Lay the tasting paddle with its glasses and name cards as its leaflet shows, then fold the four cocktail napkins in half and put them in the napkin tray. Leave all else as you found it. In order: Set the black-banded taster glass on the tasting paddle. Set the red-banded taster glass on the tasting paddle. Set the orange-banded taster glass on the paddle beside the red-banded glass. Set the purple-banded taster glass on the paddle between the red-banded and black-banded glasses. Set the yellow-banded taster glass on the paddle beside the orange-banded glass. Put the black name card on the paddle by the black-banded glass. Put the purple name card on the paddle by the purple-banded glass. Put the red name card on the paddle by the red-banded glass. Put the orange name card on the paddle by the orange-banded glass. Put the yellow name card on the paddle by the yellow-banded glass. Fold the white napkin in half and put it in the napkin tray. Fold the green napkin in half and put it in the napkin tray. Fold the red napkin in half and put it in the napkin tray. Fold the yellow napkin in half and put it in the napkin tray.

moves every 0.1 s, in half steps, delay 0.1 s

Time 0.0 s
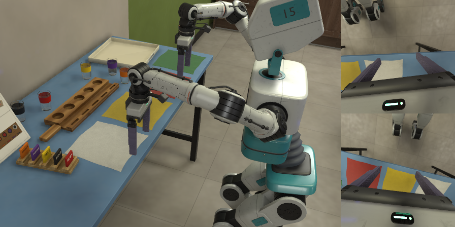C533 R524689616500600500473500404128e580636664 L482707512500600500473500404128e547643474

hold
B503500499
B512500497
B525500495
B537500493
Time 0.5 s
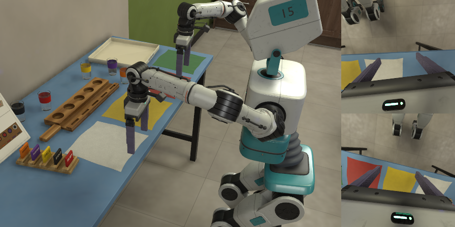C533 R520689618500600500473500404128e576636666 L477706515499600500473500404128e541643476

B547500491
B554499489
B560499487
B564499486
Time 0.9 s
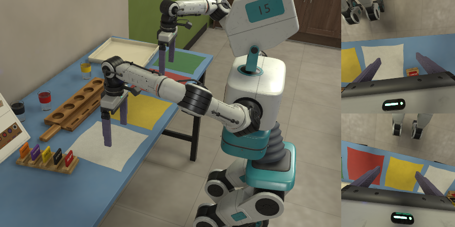C533 R499689628500600500470500405128e557636674 L453707526500600500470500405128e516643485

B565499486
B563499487
B559499488
B553500489
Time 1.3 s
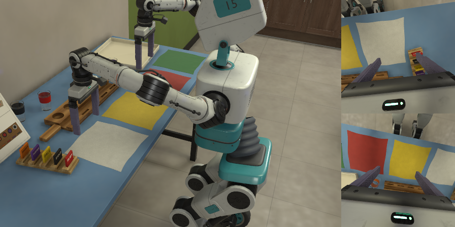C533 R477689640500600500466500406128e540636682 L428707539500600500466500406128e493643495

B545500490
B536500492
B525500495
B512500498
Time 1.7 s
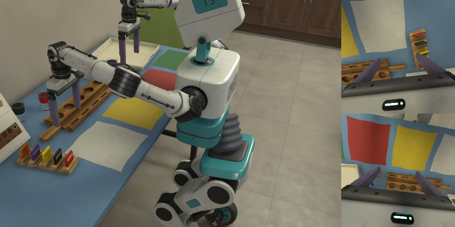C533 R460689649500600500463500407128e522636691 L408707550500600500463500407128e469643505

hold
hold
hold
hold
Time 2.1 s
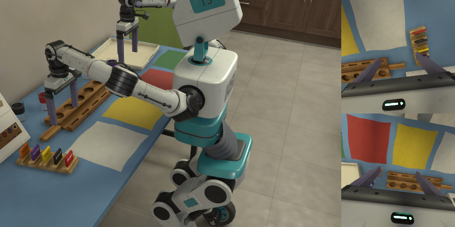C533 R461689649500600500463500407128e521636691 L408707550500600500463500407128e468643505

hold
hold
R499508510502498507460 L490504518503500505460
R499518521504496514460 L479508537506500513460
R500526534506496519460 L471510556508502520460
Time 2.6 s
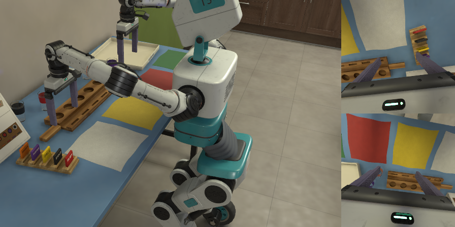C533 R460690650498600501464500407128e522636692 L407707552498600501463500407128e468643506

R498530537507494523500 L465510567509502524500
R498532539506494525470 L462512570509502524464
R500532540506494525500 L462512572511502525500e484512510
R500530540506494525500 L462510572511502525500e482516509
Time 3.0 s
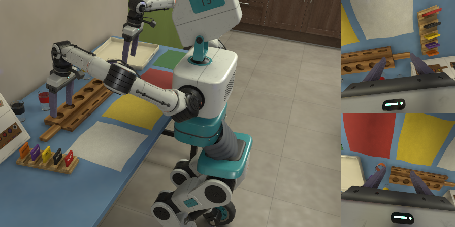C533 R460696658481598505468499405085e530637701 L400709565483598507462500407088e466642509

R498530539506492525500 L462512570511500525500e485510514
R500530540507494523500 L462510572513502525500e484512516
R500530540507494523500 L462510570513502525500e482514517
R498530537508494526500 L460508569511502525500e484508524
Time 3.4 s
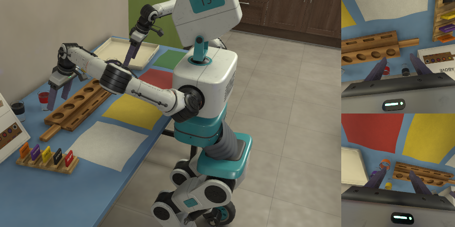C533 R460703666463592508473498404084e541642711 L392712581466593515461500408084e462645513

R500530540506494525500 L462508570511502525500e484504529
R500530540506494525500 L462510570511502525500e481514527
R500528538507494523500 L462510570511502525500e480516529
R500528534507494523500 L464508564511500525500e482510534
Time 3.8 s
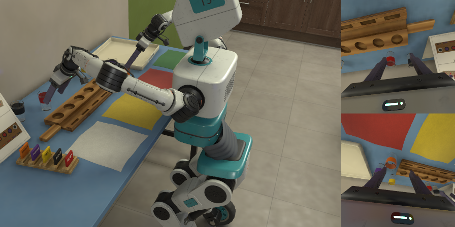C533 R459710676443582511479498402084e553652721 L382714598448582523460500408084e457648521

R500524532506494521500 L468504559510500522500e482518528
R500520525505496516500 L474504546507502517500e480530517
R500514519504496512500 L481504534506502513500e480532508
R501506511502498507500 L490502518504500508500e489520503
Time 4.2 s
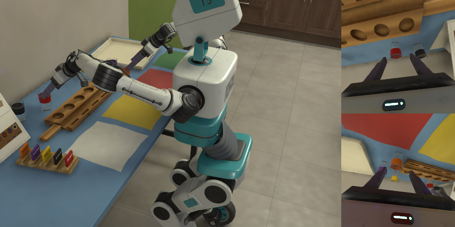C533 R459715682432572512483500402084e561660726 L376715610437573528459500409084e453653526

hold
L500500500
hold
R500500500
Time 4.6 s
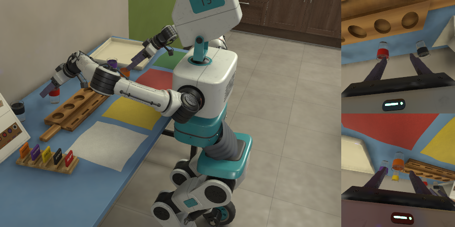C533 R459716683430571512483500401084e561661726 L376716611436571529459500409084e453654526

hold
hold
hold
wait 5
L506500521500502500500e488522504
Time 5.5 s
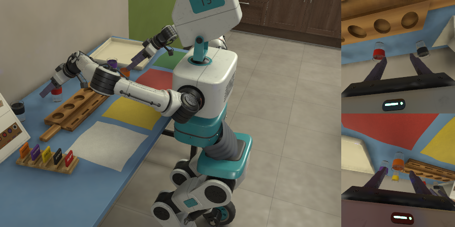C533 R459716683430571512483500401084e561661726 L375716611436571529459500409084e453654526

L513500542e477546511
L514502540502502501500e477550511
L508500521e488528504
L503500505
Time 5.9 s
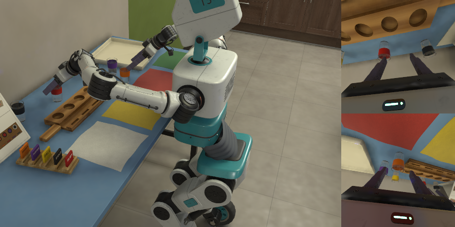C533 R459716683430571512483500401084e561661726 L378716618436571530458500409084e449662528

hold
hold
hold
hold
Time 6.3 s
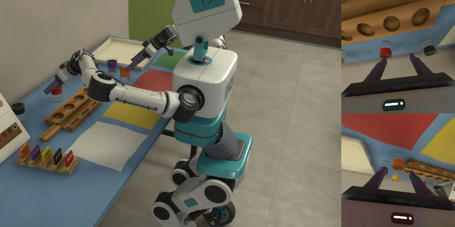C533 R459716683430571512483500401084e561661726 L378716618436571530458501409084e448662528

L499498497
L498492493499500502500
L496484488499500504500
L492478480498500506500e511480487
L490470473499500508500e516470482
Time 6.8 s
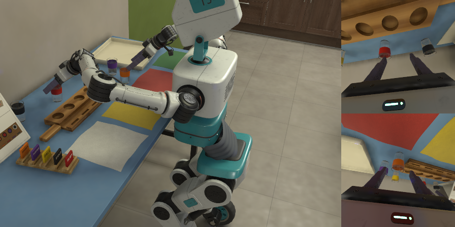C533 R459716683430571512483500401084e561661726 L377713616435569530457499410084e450660526

L487462468499500510500e518470477
L488458460499498510500e521468473
L488452454499498510500e527464469
L488448446498498512500e533462464
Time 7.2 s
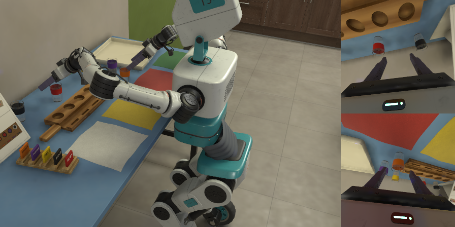C533 R459716683430571512483500401084e561661726 L375705609429564529458495409084e455653520

L490444440500496513500e536460461
L492442434501496511500e542462457
L496442429503496511500e547464454
L499446426503496511500e552468450
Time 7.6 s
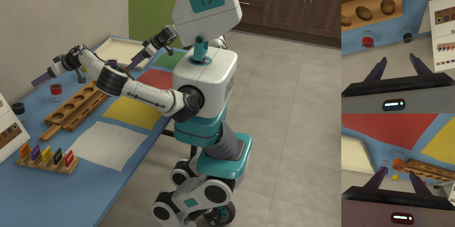C533 R459716683430571512483500401084e561661726 L373693595423558528461492408084e464645510

L504448423505494510500e555472449
L509450421508494509500e558480445
L515456423510496508500e560486444
L519462428511496506500e562492447
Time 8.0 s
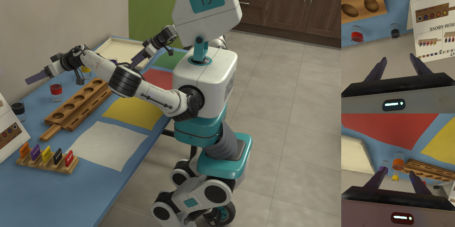C533 R459716683430571512483500401084e561661726 L374681578418550528464494407084e476640498

L524468434513498504500e559500448
R500500500 L528474440515498505500e559506448
L531480449518500504500e556514451
L532486460518502502500e551520454
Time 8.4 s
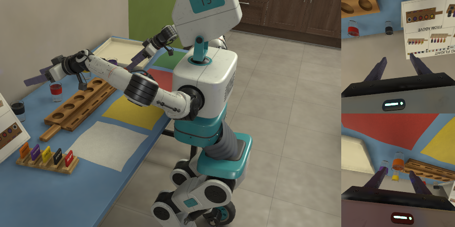C533 R459716683430571512483500401084e561661726 L380675564416543532466503406084e489642486

L535490469521504501500e548526457
L538492481521506501500e543530459
L539494492521506501500e537534464
L537496502521508501500e531534468
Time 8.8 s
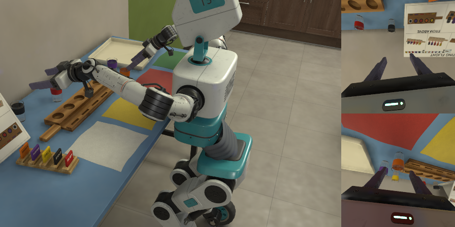C533 R459716683430571512483500401084e561661726 L387673559416537540463515409084e497647479

L537496508521510501500e526536473
L535496514521510501500e521536475
L536496518518510502500e515536480
L535496522516512501500e512532483
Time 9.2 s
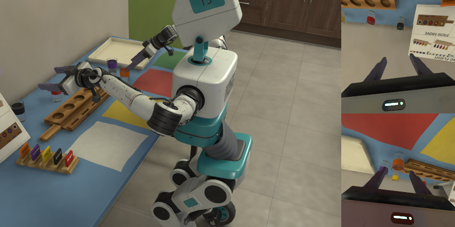C533 R459716683430571512483500401084e561661726 L395672560419529552456530415084e503655473

L530496523515512501500e509528486
L528494524513510500500e504526489
L526496523512510502500e503524491
L522496518510508501500e504518493
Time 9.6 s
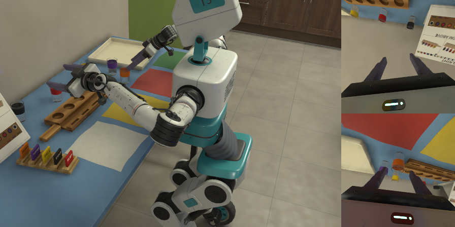C533 R459716683430571512483500401084e561661726 L403670566424521562449539424084e505663469

L517496514506506500500e501512496
L511496510504504499500e499510497
L506498506
L503500503502502501500
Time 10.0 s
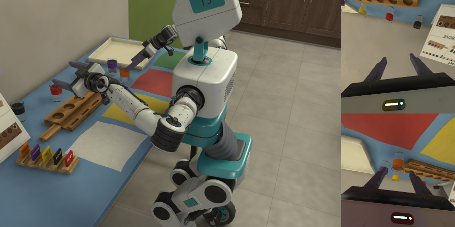C533 R459716683430571512483500401084e561661726 L406669568427518566446543428084e505665468

hold
L500500500500500500500
hold
hold
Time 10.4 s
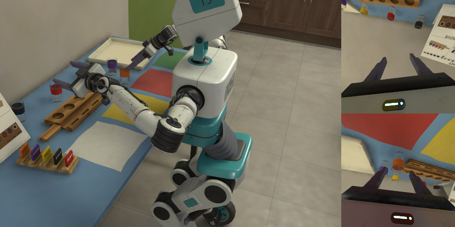C533 R459716683430571512483500401084e561661726 L406669569427517566445543428084e505665468

L497502497
L489504490503498499500e496510499
L478508482506494496500e489524496
L468512475509492492500e485532495
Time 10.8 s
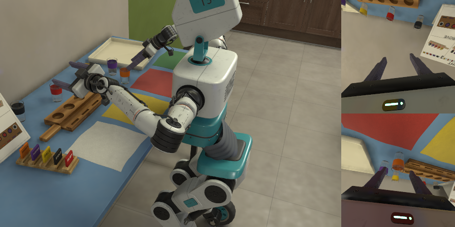C533 R460716683430571512483500401084e561661726 L405670567427517566446544428084e504668468

L459518470509492490500e480536496
L452528472511490487500e471542499
L447540476511490485500e461552502
L442552483510492482500e453556508
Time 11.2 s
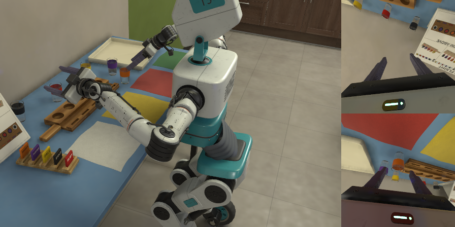C533 R459716683430571512483500401084e561661726 L397674562424518563454553429084e500674467

L442560496509494480500e443552515
L443572513506496477500e436550523
Re502498501 L445576532500500475500e428544533
L450584551495502475500e421536541
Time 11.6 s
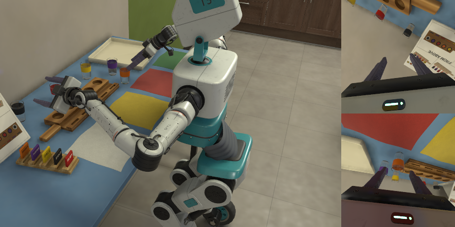C533 R459716683430571512483500401084e561661726 L383689562426528561467564431084e485688472

L457578568490504480500e418520551
L465580575482506479500e420506558
L471568577477508482500e422488563
L476560574471508486500e427476569
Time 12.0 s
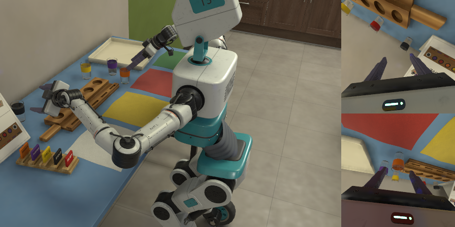C533 R459716683430571512483500401084e561661726 L374706577434545560474562426084e467690485

Re500500500 L477548564467506491500e436462572
L477534551464504494500e447450571
L476520534463502498500e455444572
L475504519461500502500e468440565
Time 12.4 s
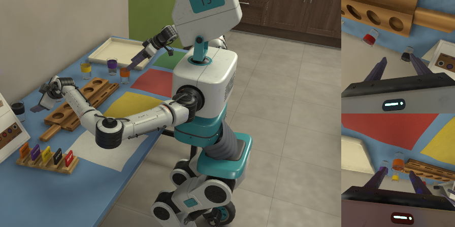C533 R459716683430571512483500401084e561661726 L369715589440561551474546415084e457683497

L473492506462498506500e478438560
L472480497465496510500e486440554
L472472489470494509500e493446548
L476468484474492508500e497454541
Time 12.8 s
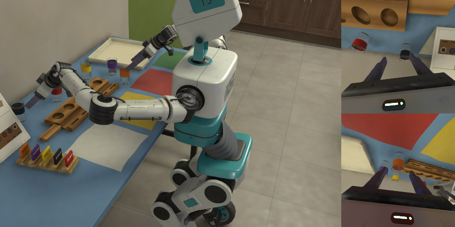C533 R459716683430571512483500401084e561661726 L362713591436571530474517405084e451667513

L480470483479494508500e500462534
L485474487483496507500e503470524
L490482491490496505500
hold
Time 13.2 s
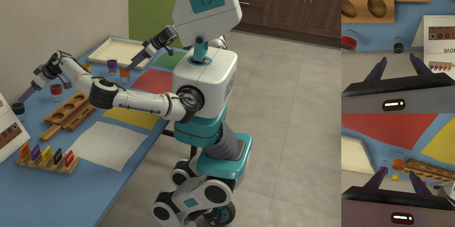C533 R459716683430571512483500401084e561661726 L359708588432571517477502403084e452661517

hold
L500500500
hold
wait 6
L493514502
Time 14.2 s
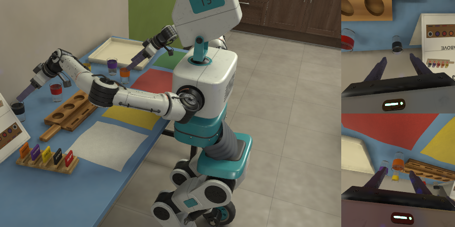C533 R459716683430571512483500401084e561661726 L358707588431571516478500402084e452661518

L486528504
L479542506498500499500
L472548508
L470552509
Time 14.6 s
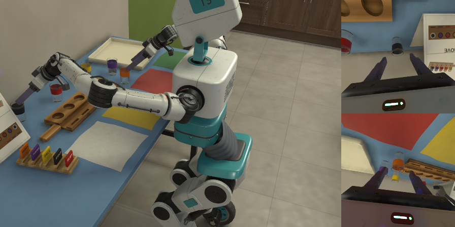C533 R459716683430571512483500401084e561661726 L355712588431571515478500402084e450663520

L470550509e488520523
L470548509e489520526
L470546509e489524528
L468544506
